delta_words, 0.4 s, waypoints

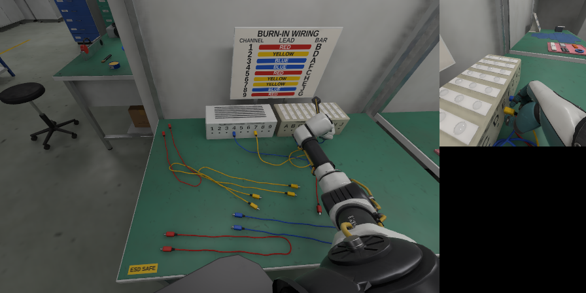R 460 562 643, -6 81 58, 100 0 10, 9, tips 16 30 124, 15 64 126, 6 43 71, -10 40 64, -22 40 57. Base. Head -25 44. Camera 1435, 1 73 69, 100 -2 0

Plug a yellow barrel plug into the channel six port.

R right 1 up 12 near 8 tipnear 1 cw 1 tipright 3 open 5t500497500i500504500m500501503r500500501l500499502 B500500500 E501500
